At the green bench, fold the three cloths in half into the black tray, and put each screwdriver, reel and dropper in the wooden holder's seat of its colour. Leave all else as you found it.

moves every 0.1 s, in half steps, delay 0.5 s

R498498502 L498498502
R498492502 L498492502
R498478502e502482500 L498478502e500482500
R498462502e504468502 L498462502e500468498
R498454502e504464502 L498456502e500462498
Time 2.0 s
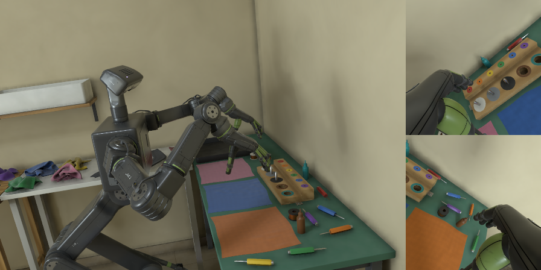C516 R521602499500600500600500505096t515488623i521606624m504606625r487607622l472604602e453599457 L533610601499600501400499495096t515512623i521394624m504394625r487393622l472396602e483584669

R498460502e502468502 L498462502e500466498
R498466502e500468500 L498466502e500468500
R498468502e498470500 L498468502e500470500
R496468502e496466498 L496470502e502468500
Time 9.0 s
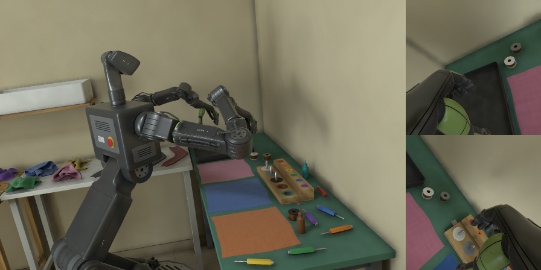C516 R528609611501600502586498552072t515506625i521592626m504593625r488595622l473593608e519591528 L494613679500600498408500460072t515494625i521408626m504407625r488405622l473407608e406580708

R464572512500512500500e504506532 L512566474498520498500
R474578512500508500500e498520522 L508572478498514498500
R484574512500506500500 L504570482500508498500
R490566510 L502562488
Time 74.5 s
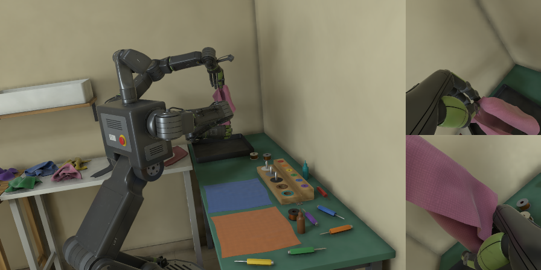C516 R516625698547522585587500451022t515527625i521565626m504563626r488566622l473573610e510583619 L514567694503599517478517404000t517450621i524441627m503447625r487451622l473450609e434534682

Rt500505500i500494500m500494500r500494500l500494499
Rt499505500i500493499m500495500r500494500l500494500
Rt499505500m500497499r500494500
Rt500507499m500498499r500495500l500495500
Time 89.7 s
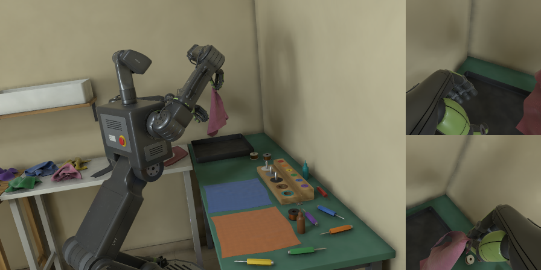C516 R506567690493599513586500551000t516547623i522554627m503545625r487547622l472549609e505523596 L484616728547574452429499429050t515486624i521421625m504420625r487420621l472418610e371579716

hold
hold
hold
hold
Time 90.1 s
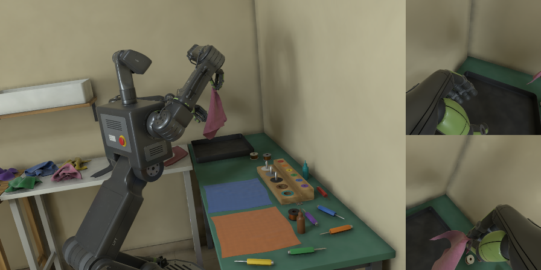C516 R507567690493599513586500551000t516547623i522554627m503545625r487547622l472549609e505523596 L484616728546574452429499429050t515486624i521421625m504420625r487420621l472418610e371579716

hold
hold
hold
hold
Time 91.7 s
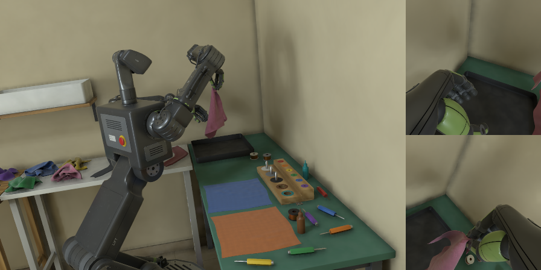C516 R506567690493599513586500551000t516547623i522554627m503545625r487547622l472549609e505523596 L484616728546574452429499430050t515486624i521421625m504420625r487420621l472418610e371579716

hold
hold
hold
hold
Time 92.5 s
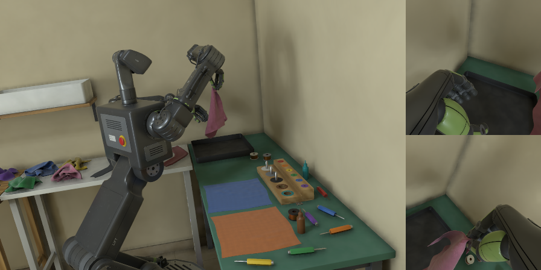C516 R506567690493599513586500551000t516547623i522554627m503545625r487547622l472549609e505523596 L484616728546574452429499429050t515486624i521421625m504420625r487420621l472418610e371579716

hold
hold
hold
hold
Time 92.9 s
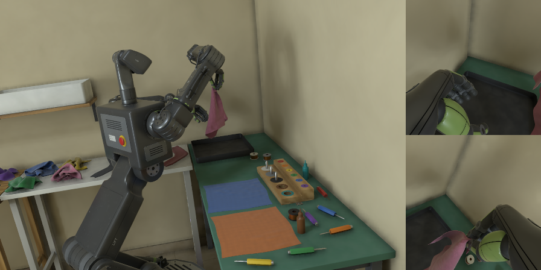C516 R506567690493599513586500551000t516547623i522554627m503545625r487547622l472549609e505523596 L484616728546574452429499429050t515486624i521421625m504420625r487420621l472418610e371579716

hold
hold
hold
hold
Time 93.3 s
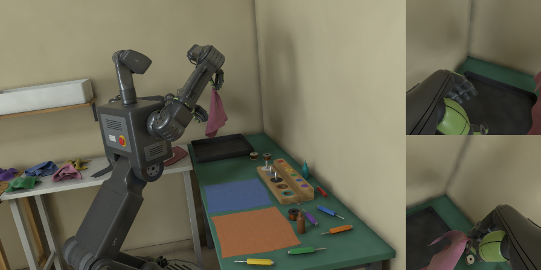C516 R506567690493599513586500551000t516547623i522554627m503545625r487547622l472549609e505523596 L484616728546574452429499429050t515486624i521421625m504420625r487420621l472418610e371579716

hold
hold
hold
hold
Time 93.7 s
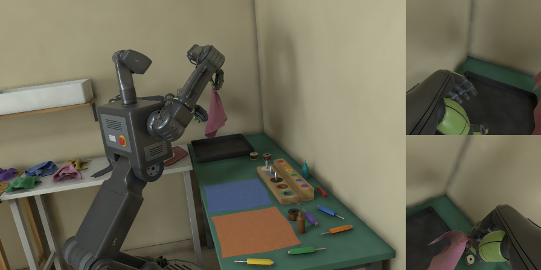C516 R506567690493599513586500551000t516547623i522554627m503545625r487547622l472549609e505523596 L484616728546574452429499429050t515486624i521421625m504420625r487420621l472418610e371579716

hold
hold
hold
hold
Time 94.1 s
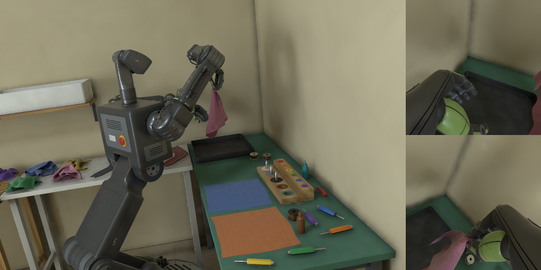C516 R506567690493599513586500551000t516547623i522554627m503545625r487547622l472549609e505523596 L484616728546574452429499429050t515486624i521421625m504420625r487420621l472418610e371579716

hold
hold
hold
hold
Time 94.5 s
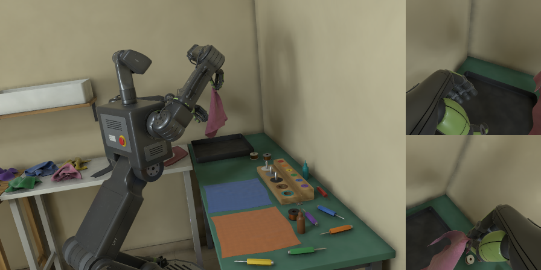C516 R506567690493599513586500551000t516547623i522554627m503545625r487547622l472549609e505523596 L484616728546574452429499429050t515486624i521421625m504420625r487420621l472418610e371579716

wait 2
L500494496500496498500t500496500i500502500m500501500r500505500l501505500
L498488492500494498500t501483497i500508499m500505499
R500498496 L496482486500488498500t500495500i500502500m500502500
L496476480498482496500t501483497i500510499m500507499
L498472476496480494500t499505501i500500501m500502500
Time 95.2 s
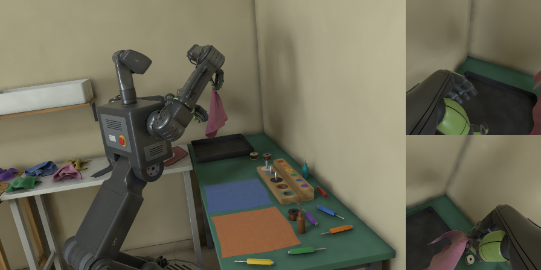C516 R506567690493599513586500551000t516547623i522554627m503545625r487547622l472549609e505523596 L484616728546574452429499429050t515486624i521421625m504420625r487420621l472418610e371579716

L498468474496478494500
L498466474496476494500e490486498
L498468472496474494500
L502470472496474494500
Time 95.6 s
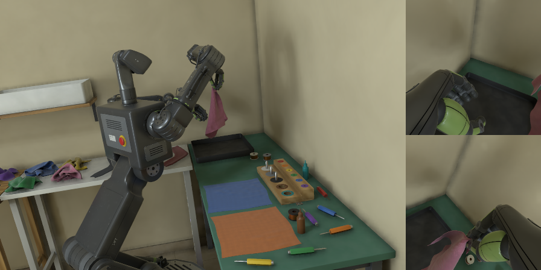C516 R506567690493599513586500551000t516547623i522554627m503545625r487547622l472549609e505523596 L484612726552573456436500423033t516474623i521427625m504424625r487425621l473423610e368577715

L506472472496476492500
L512472472496476490500
L516472472496476490500
L518474470496476492500
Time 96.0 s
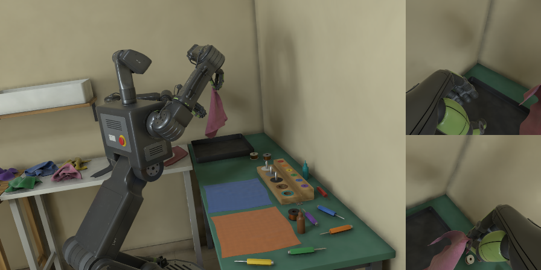C516 R506567690493599513586500551000t516547623i522554627m503545625r487547622l472549609e505523596 L484607721561570463449500414039t515480624i521426626m504426625r487425621l473423610e366575715

L520476470496476492500
L518478472498478492500
L514480476498482492500
L510486482498488494500
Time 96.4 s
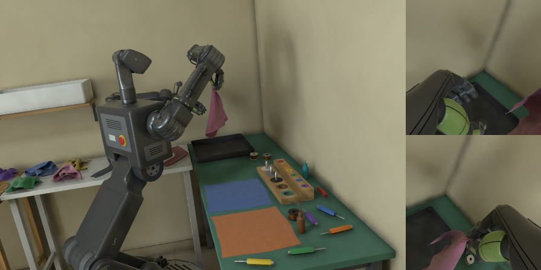C516 R507567690493599513586500551000t516547623i522554627m503545625r487547622l472549609e505523596 L486601716572565474466500406039t515480624i521426626m504426625r487425621l473423610e367575715

L506492488500492496500
L504494494
L502496496
hold
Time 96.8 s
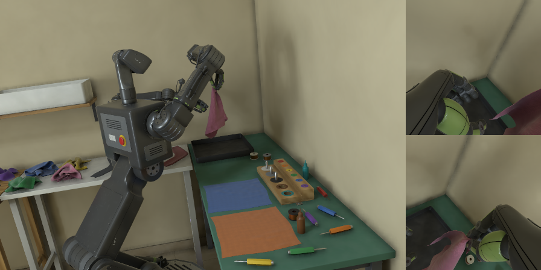C516 R507567690493599513586500551000t516547623i522554627m503545625r487547622l472549609e505523596 L490596711579560486483500402039t515480624i521426626m504426625r487425621l473423610e376575716

hold
L502500496
L506502496
L512504494e512498502
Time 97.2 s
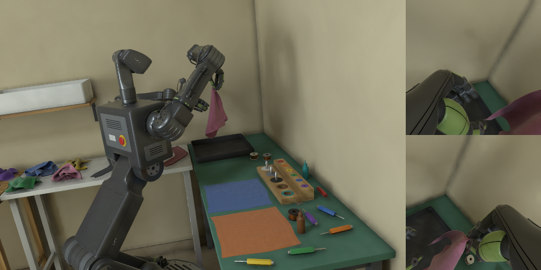C516 R506567690493599513586500551000t516547623i522554627m503545625r487547622l472549609e505523596 L492594710581558490488500401039t515480624i521426626m504426625r487425621l473423610e380575717

L516508494e518498502
L520510494
L524512492
L524512492
L524512492
L524512492
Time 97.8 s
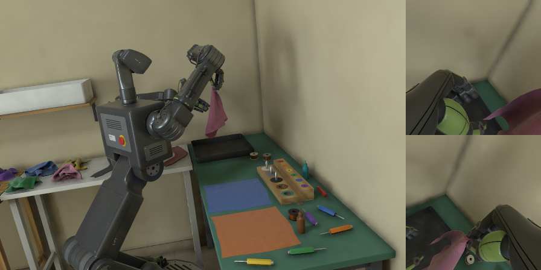C516 R506567690493599513586500551000t516547623i522554627m503545625r487547622l472549609e505523596 L493595709581558490488500401039t515480624i521426626m504426625r487425621l473423610e381575717

L522512494
L522510494
L518508494
L512504492
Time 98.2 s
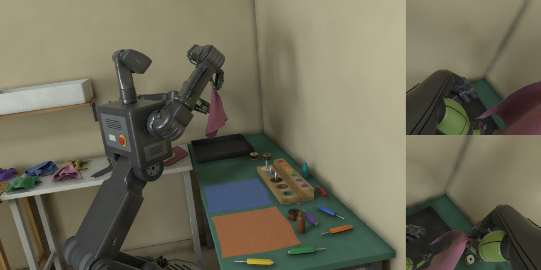C516 R507567690493599513586500551000t516547623i522554627m503545625r487547622l472549609e505523596 L498598708581558490488500401039t515480624i521426626m504426625r487425621l473423610e386576717

L506502496
hold
hold
hold
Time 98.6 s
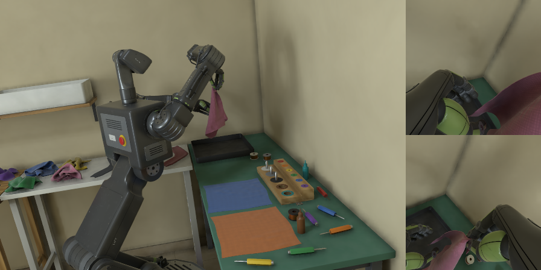C516 R507567690493599513586500551000t516547623i522554627m503545625r487547622l472549609e505523596 L503601708581558490488500401039t515480624i521426626m504426625r487425621l473423610e392578716

Lt500496500i500506499m500504500r500505500l500503500
hold
Lt500496500i500506500m500504500r500505500l500503500
Lt500496500i500504500m500504500r500505500l500503500
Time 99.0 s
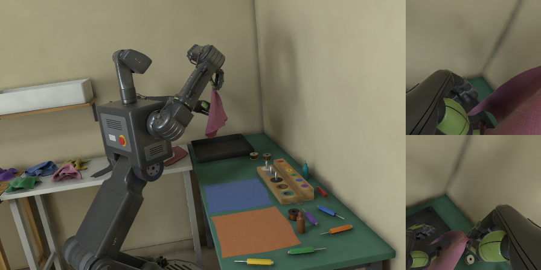C516 R506567690493599513586500551000t516547623i522554627m503545625r487547622l472549609e505523596 L505602707581558490488500401039t515480624i521426626m504426625r487425621l473423610e394579716

Li500504500m500504500r500504500l500503500
Lt500496500i500505500m500504500r500504500l500504500
Lt500496500m500504500r500504500l500504500
Lt500496500i500504500m500504500r500504500l500504500
Lt500496500i500505500m500504500r500505500l500505500
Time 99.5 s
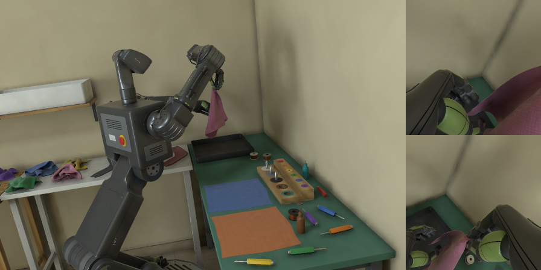C516 R507567690493599513586500551000t516547623i522554627m503545625r487547622l472549609e505523596 L505602707581558490488500401029t515476624i521433625m504430625r487431621l473426610e394579716

Lt500496500i500505500m500504500r500505500l500506499
Lt500496500i500505500m500504500r500505500l500506499
L502498496t500496500i500505500m500504500r500505500l500505500
Lt500496500i500505500m500504500r500505500l500504500
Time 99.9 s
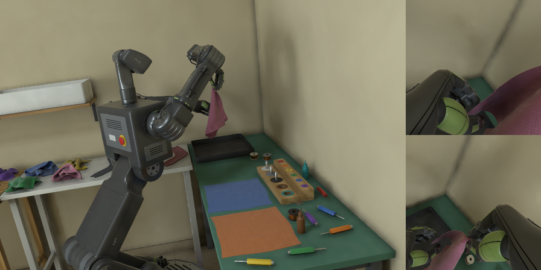C516 R507567690493599513586500551000t516547623i522554627m503545625r487547622l472549609e505523596 L505602707581558490488500401019t515471624i521438625m504435625r487436621l473431610e394579716

Lt500496500i500505500m500504500r500505500l500505500
Lt500496500m500505500r500504500l500505500
Lt500496500i500506499m500505500r500505500l500505500
Lt500495500m500505500r500505500l500505500
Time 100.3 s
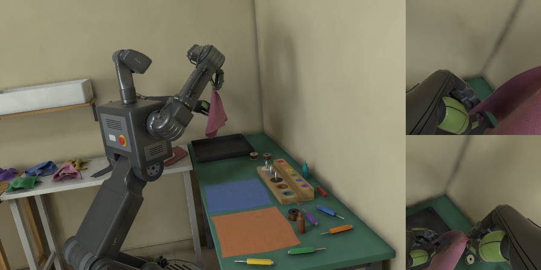C516 R507567690493599513586500551000t516547623i522554627m503545625r487547622l472549609e505523596 L505602707581558490488500401009t515466624i521444625m504440625r487442621l473438609e394579716

Lt500494500m500505500l500505500
Lt500497499i500501499m500506499l500505500
Lt501487496i499506498m500504498
Lt503470488i498514494m501507496
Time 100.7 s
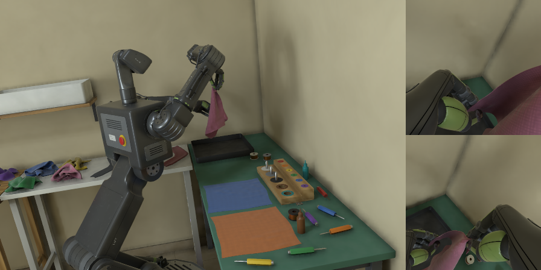C516 R507567690493599513586500551000t516547623i522554627m503545625r487547622l472549609e505523596 L505602707581558490488500401000t515462625i521449626m504446625r487448622l472444609e394579716

Lt505457477i497521489m501511493
Lt506454474i496523488m501512493
Lt507458475
Li496524487
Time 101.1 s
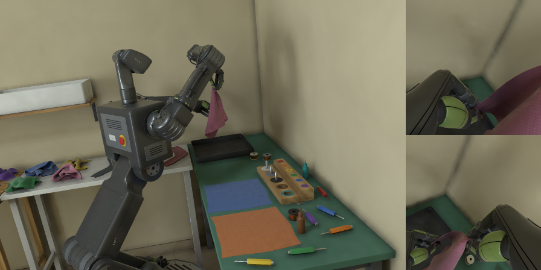C516 R507567690493599513586500551000t516547623i522554627m503545625r487547622l472549609e505523596 L505602707581558490488500401000t515464626i521452625m504450626r487453622l472451609e394579716

hold
hold
hold
hold
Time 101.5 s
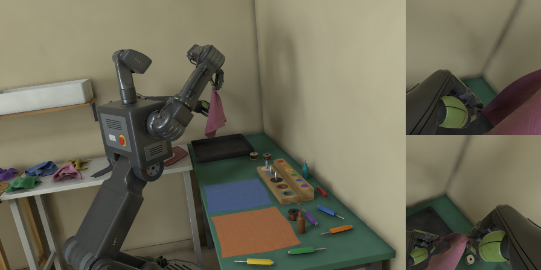C516 R507567690493599513586500551000t516547623i522554627m503545625r487547622l472549609e505523596 L505602707581558490488500401000t513458624i522451625m503451625r487453622l472452609e394579716

hold
hold
hold
hold
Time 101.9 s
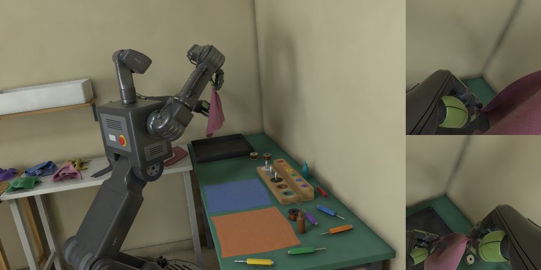C516 R507567690493599513586500551000t516547623i522554627m503545625r487547622l472549609e505523596 L505602707581558490488500401000t513458624i521450626m503451625r487453622l472452609e394579716

hold
hold
hold
hold
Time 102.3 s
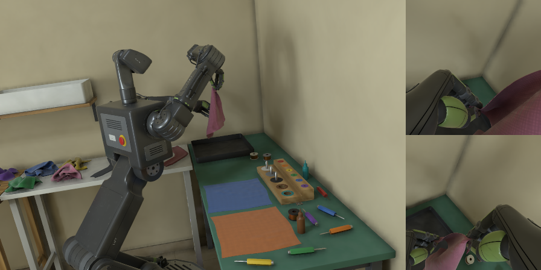C516 R507567690493599513586500551000t516547623i522554627m503545625r487547622l472549609e505523596 L505602707581558490488500401000t513458624i521450626m503451625r487453622l472452609e394579716

hold
hold
hold
hold
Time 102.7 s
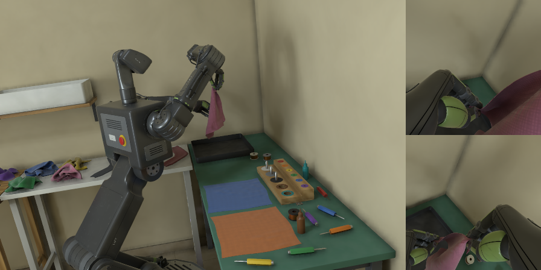C516 R507567690493599513586500551000t516547623i522554627m503545625r487547622l472549609e505523596 L505602707581558490488500401000t513458624i521450626m503451625r487453622l472452609e394579716

hold
hold
hold
hold
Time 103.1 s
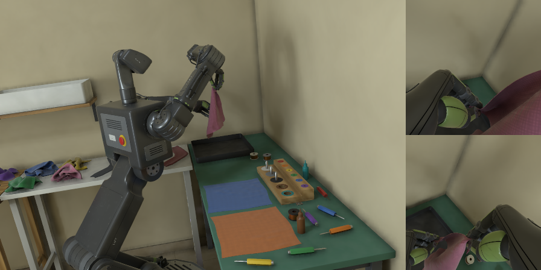C516 R507567690493599513586500551000t516547623i522554627m503545625r487547622l472549609e505523596 L505602707581558490488500401000t513458624i521450626m503451625r487453622l472452609e394579716

hold
hold
hold
hold
